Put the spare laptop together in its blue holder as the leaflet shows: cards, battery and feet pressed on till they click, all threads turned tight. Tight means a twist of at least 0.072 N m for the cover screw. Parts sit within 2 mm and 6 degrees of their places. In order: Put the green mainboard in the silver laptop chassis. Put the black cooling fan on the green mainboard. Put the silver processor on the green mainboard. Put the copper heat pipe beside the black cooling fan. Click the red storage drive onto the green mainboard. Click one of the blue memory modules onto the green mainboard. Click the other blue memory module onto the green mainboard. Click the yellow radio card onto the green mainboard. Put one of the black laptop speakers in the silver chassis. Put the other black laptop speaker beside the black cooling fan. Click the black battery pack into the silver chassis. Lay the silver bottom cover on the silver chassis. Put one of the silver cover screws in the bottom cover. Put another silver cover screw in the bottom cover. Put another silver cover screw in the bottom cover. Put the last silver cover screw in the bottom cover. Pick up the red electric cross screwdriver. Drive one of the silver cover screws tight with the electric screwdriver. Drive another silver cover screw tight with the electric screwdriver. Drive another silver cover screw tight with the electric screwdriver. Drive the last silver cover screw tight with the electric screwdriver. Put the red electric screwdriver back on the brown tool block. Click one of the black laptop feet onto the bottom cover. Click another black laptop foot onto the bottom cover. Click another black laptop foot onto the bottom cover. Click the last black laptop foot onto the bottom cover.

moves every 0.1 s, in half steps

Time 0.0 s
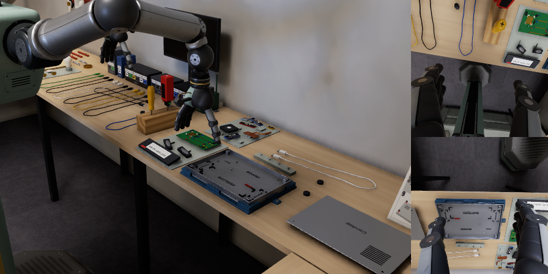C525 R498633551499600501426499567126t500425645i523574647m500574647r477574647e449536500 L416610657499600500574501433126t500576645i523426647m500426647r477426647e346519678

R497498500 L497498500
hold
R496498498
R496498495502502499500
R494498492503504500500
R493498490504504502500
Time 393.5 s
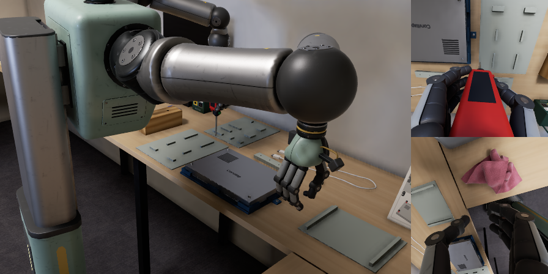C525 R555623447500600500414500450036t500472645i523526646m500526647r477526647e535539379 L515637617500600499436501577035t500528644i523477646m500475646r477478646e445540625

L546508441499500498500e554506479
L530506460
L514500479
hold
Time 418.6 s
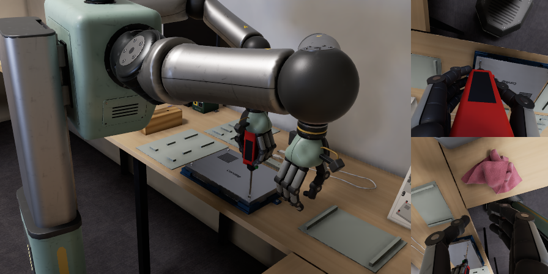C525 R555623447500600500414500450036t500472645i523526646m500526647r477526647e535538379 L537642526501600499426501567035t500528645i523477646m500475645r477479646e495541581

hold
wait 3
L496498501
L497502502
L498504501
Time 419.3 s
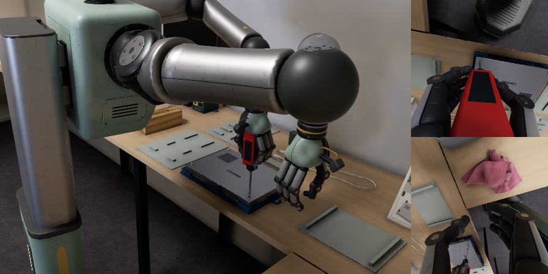C525 R555623447500600500414500450036t500472645i523526646m500526647r477526647e535538379 L537643526501600499426501567035t500528645i523477646m500475645r477479646e495541581

L498504501
L497504500
L496504501
L496504501
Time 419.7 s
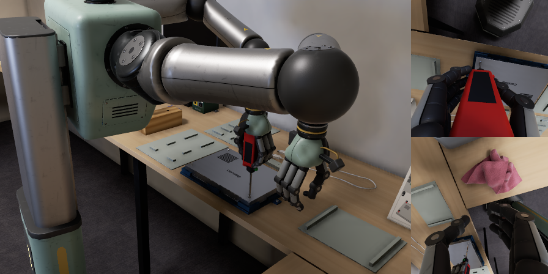C525 R555623447500600500414500450036t500472645i523526646m500526647r477526647e535538379 L537644526501600499426501567035t500528645i523477646m500475645r477479646e495542581

L497508502
L498510501
hold
L496512501
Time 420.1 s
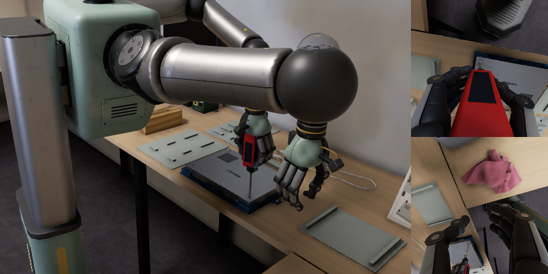C525 R555623447500600500414500450036t500472645i523526646m500526647r477526647e535538379 L537644526501600499426501567035t500528645i523477646m500475645r477479646e495542581

hold
hold
hold
hold
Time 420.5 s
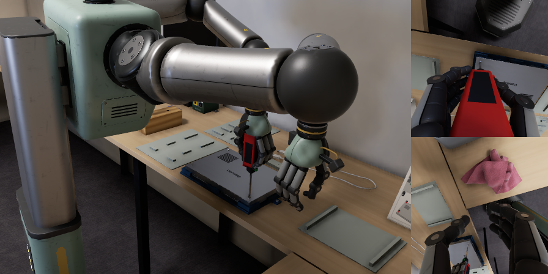C525 R555623447500600500414500450036t500472645i523526646m500526647r477526647e535538379 L537644526501600499426501567035t500528645i523477646m500475645r477479646e495542581

L497510502t500460479i500522492m500521494r500519493
hold
hold
L496510501
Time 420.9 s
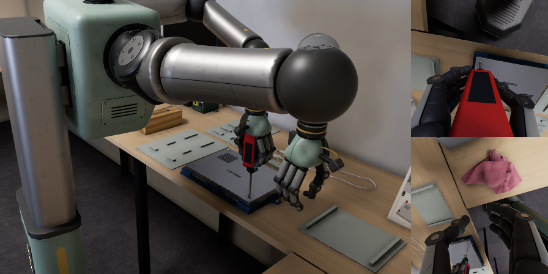C525 R555623447500600500414500450036t500472645i523526646m500526647r477526647e535538379 L537644526501600499426501567035t500528644i523477646m500475646r477479646e495542581

L496512501
hold
hold
hold
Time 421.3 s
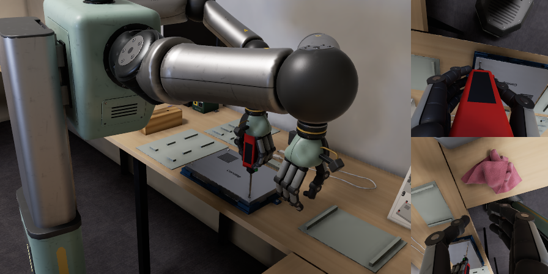C525 R555623447500600500414500450036t500472645i523526646m500526647r477526647e535538379 L537644526501600499426501567035t500528644i523477646m500475646r477479646e495542581

hold
hold
L496512501
hold
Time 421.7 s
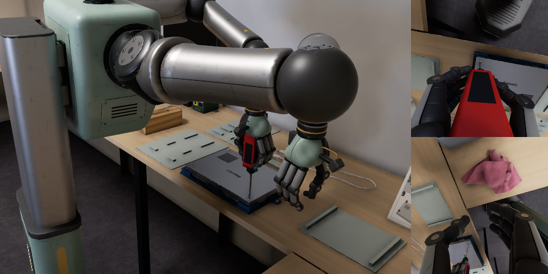C525 R555623447500600500414500450036t500472645i523526646m500526647r477526647e535538379 L537644526501600499426501567035t500528644i523477646m500475646r477479646e495543581

hold
hold
hold
hold
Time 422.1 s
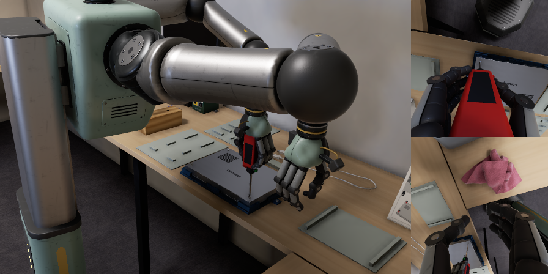C525 R555623447500600500414500450036t500472645i523526646m500526647r477526647e535538379 L537645526501600499426501567035t500528644i523477646m500475646r477479646e495543581

L496512501
hold
hold
hold
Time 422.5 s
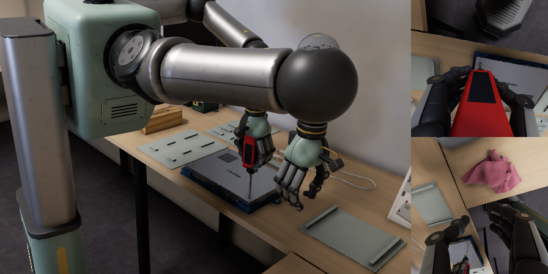C525 R555623447500600500414500450036t500472645i523526646m500526647r477526647e535538379 L537645526501600499426501567035t500528644i523477646m500475646r477479646e495543580

hold
Lt500461480m500523493
hold
L496512501
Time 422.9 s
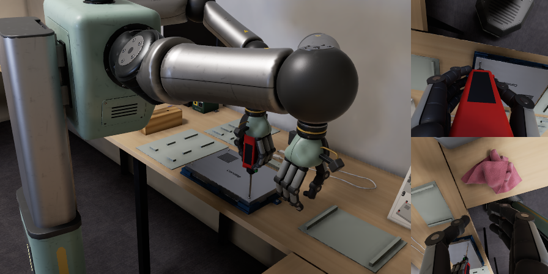C525 R555623447500600500414500450036t500472645i523526646m500526647r477526647e535538379 L537645526501600499425501566035t500528644i523477646m500475646r477479646e495543581

hold
hold
hold
hold
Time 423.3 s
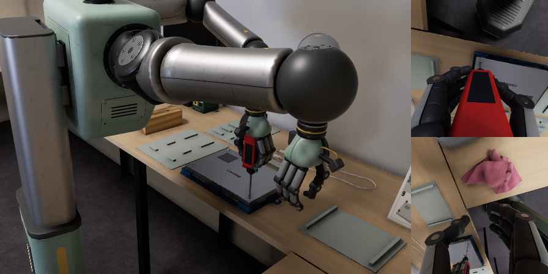C525 R555623447500600500414500450036t500472645i523526646m500526647r477526647e535538379 L537645526501600499424501565035t500528644i523477646m500475646r477479646e495543581

hold
hold
L496512501
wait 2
L496508501
L496504501
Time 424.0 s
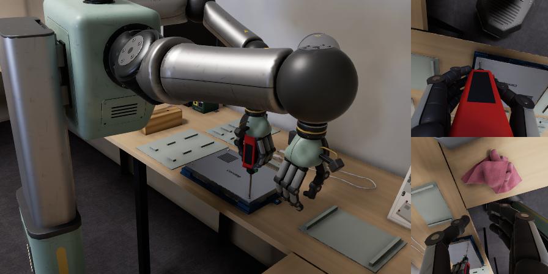C525 R555623447500600500414500450036t500472645i523526646m500526647r477526647e535538379 L537645526501600499425501566035t500528644i523477646m500475646r477479646e495543581

L496500501499502498500
L496498501499498498500
L496496501500494500500
L496496501500492500500
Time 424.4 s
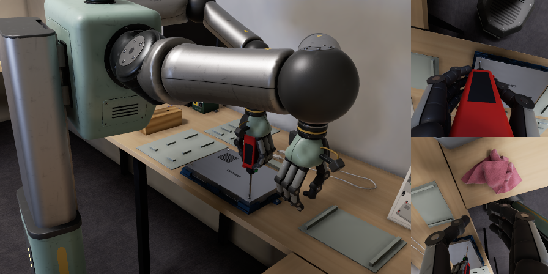C525 R555623447500600500414500450036t500472645i523526646m500526647r477526647e535538379 L537645526501600499423501563035t500528644i523477646m500475646r477478646e495543581

hold
L496494501
L497492500
L497490500
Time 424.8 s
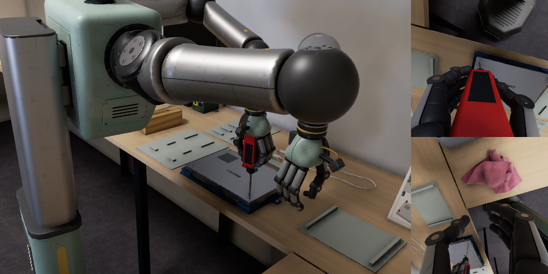C525 R555623447500600500414500450036t500472645i523526646m500526647r477526647e535538379 L537644526501600499421501562035t500528644i523477646m500475646r477478646e495543581

L497488500
L497488500
hold
L497496502i500521492m500523491
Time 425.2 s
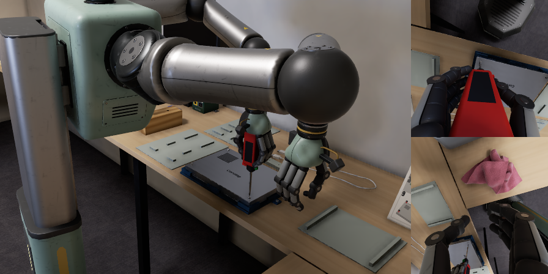C525 R555623447500600500414500450036t500472645i523526646m500526647r477526647e535538379 L537643526501600499422501562035t500528644i523477646m500475646r477478646e495542581

hold
hold
L497484500
L494470505
L476466525e482468526
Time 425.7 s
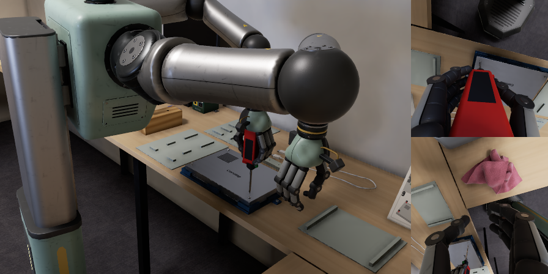C525 R555623447500600500414500450036t500472645i523526646m500526647r477526647e535538379 L537641526501600499422501562035t500528644i523477646m500475646r477478646e494541582

L453470547e466452545
L436478565e454460562
L431488571e449480568
L431496574e442490573
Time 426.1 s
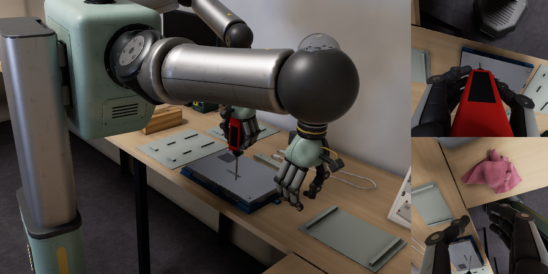C525 R555623447500600500414500450036t500472645i523526646m500526647r477526647e535538379 L525636539501600499421502562035t500528644i523477646m500475646r477479646e485533595

L431498574e439494568
L431498571e435496566
L429498573e429496563
L431498574e424498559
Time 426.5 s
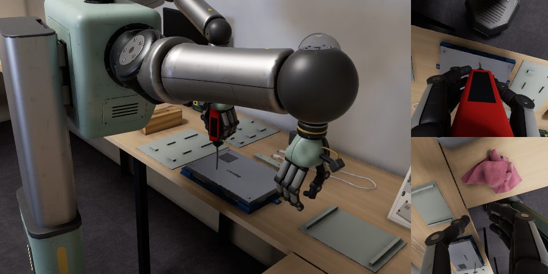C525 R555623447500600500414500450036t500472645i523526646m500526647r477526647e535538379 L510636555501600498421502562035t500528644i523477646m500475646r477479646e470532610

L429500573500500500500e417502557
L431504571e415504551
L432510573e411520548
L446510558
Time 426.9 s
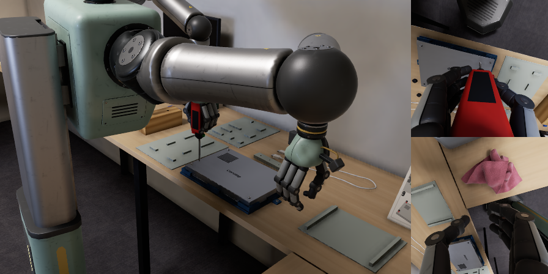C525 R555623447500600500414500450036t500472645i523526646m500526647r477526647e535539379 L496637571501600498421502562035t500528644i523477646m500475646r477479646e450534622

L458508541
L480502520
hold
L499498498
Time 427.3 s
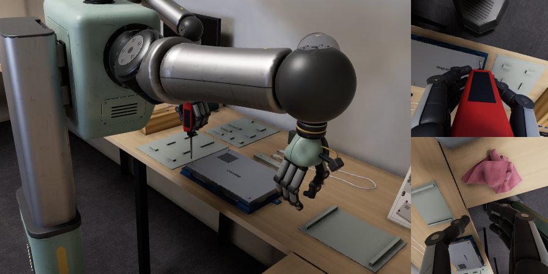C525 R555623447500600500414500450036t500472645i523526646m500526647r477526647e535539379 L491639576501600498421502562035t500528644i523477646m500475646r477479646e443536625

hold
hold
hold
L498506501
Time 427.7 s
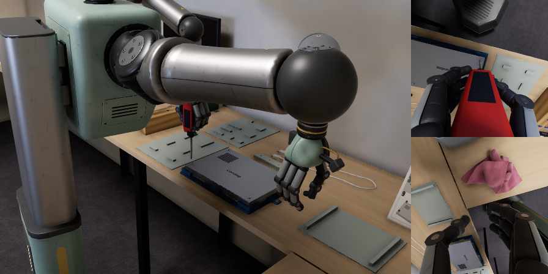C525 R555623447500600500414500450036t500472645i523526646m500526647r477526647e535539379 L491639576501600498421502562035t500528644i523477646m500475646r477479646e443536625

L502514503
L501516502
L500510500
L497504500
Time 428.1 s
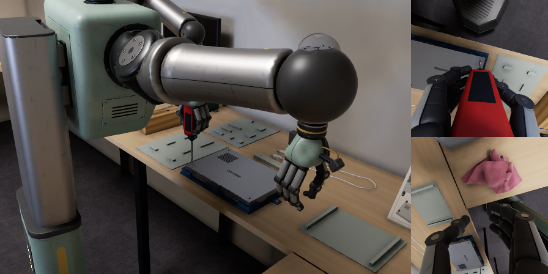C525 R555623447500600500414500450036t500472645i523526646m500526647r477526647e535539379 L491642577501600498421502562035t500528644i523477646m500475646r477479646e444538625

hold
Lt500461481i500521493m500524491
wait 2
L497498500
L497500500
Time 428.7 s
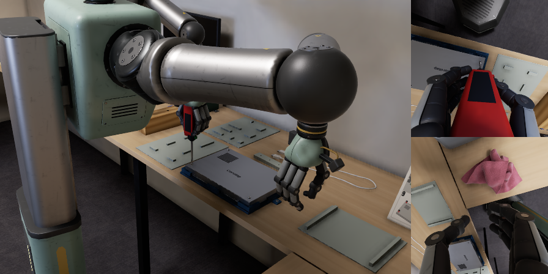C525 R555623447500600500414500450036t500472645i523526646m500526647r477526647e535539379 L491643577501600498421502562035t500528644i523477646m500475646r477479646e444539625

L497502500
L497502500
L497502500
L497504500
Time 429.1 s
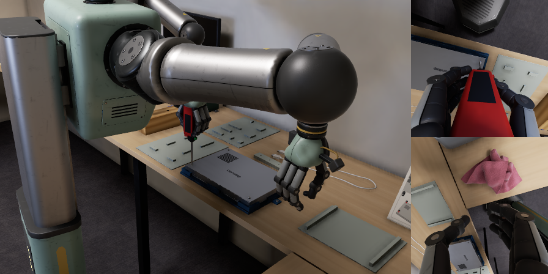C525 R555623447500600500414500450036t500472645i523526646m500526647r477526647e535539379 L491643577501600498421502562035t500528644i523477646m500475646r477479646e444539625

L498508501
L498510501
hold
L496512501
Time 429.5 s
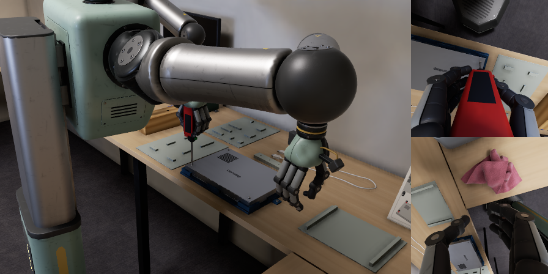C525 R555623447500600500414500450036t500472645i523526646m500526647r477526647e535539379 L491644577501600498421502562035t500528644i523477646m500475646r477479646e444539625

hold
L496512501
hold
L496514501
